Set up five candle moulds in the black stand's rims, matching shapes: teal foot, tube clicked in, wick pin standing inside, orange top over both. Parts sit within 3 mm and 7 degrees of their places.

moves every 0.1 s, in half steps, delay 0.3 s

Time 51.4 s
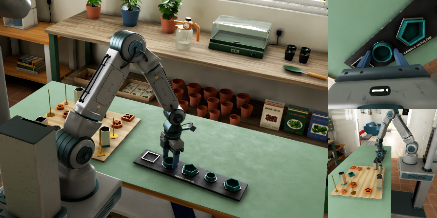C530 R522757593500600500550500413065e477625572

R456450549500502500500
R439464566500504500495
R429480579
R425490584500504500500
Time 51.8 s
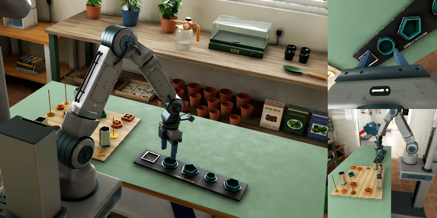C530 R517746598500600500549500413065e468620569

R423496583500506500500
R422496585500506500500
R422496585500504500500
R422498585499504502500
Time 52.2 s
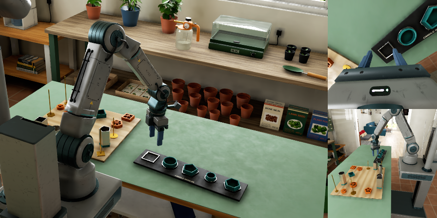C530 R502743614500600500546500411060e458619574

R422498585502504501500e455516536
R424496586502504501500
R422496585502506501500
R423496583
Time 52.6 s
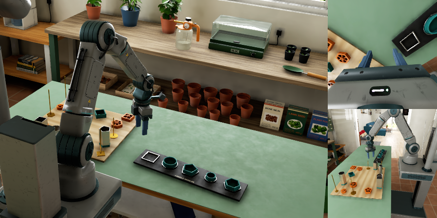C530 R486742632500600499543500410060e450622581

R422498585500504500500
R422496585500504500500
R424498586500506500500
R424496586
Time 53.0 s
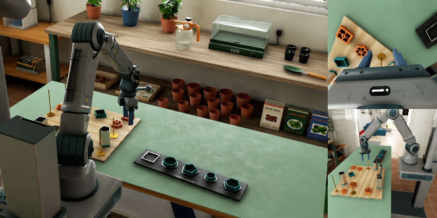C530 R470741649500600500540500408060e441626588

R422496585502504501500
R422498585502504501500
R426502582502506501500
R430508577
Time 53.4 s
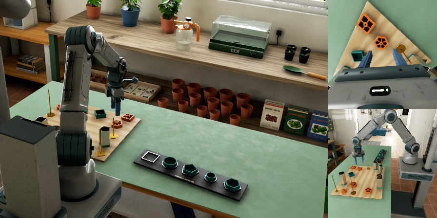C530 R454740667500600499537500407060e433633596

R445524560
R463538539500502500500
R484544519
R495538507
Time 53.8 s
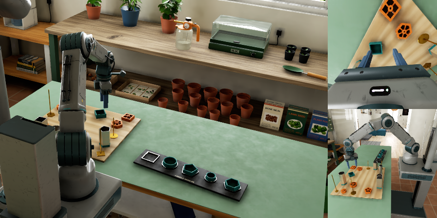C530 R440742682499600500534500406060e427644604

R500522500502500501500
hold
hold
hold
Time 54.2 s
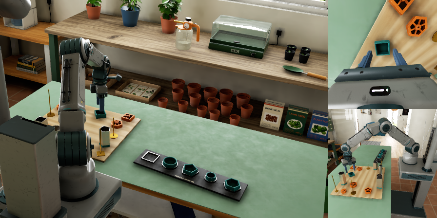C530 R437750684499600500533500406060e426649608

R500512500
R500522500501500498500
R499530497
R499530497
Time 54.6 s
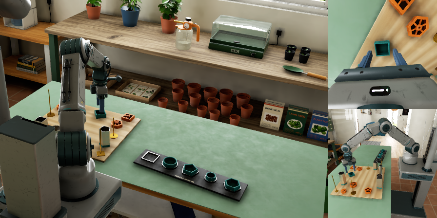C530 R437750684499600500533500406060e426649608

R501526498
R501518503
R499508502
R498504499502500501460
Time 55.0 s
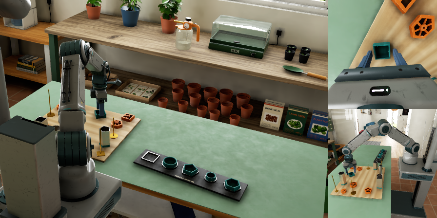C530 R437757684500600500533500406060e426652610

R501500498500500500460
R500498500500500500460
R500498500500500500490
R500498500500500500490
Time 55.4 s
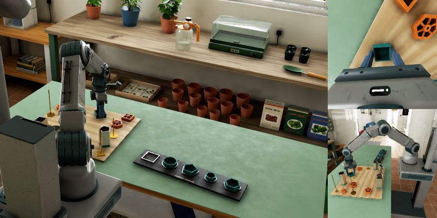C530 R437758684500600501533501406048e426652610

R500498500500500500490
hold
hold
hold
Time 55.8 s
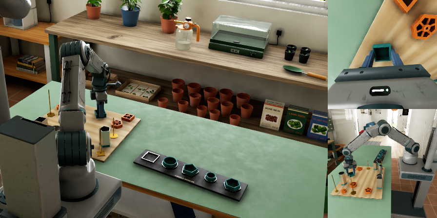C530 R437757684500600500533500406048e426652610

R501482498
R503460497
R507430492500498500500
R514412482500494500500
R528406464500490500500
R543414446500486500500
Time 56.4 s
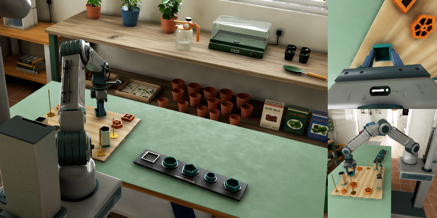C530 R438752684500600501533501406048e426648607

R556430432500482500500
R562446422498480499500
R565464414497478501500
R570476412497476501500
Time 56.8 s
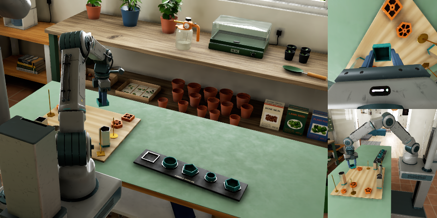C530 R444734676500600501541501409048e430634596

R573486411500476500500
R572492408500476500500
R570498407498474499500
R571502410498474499500
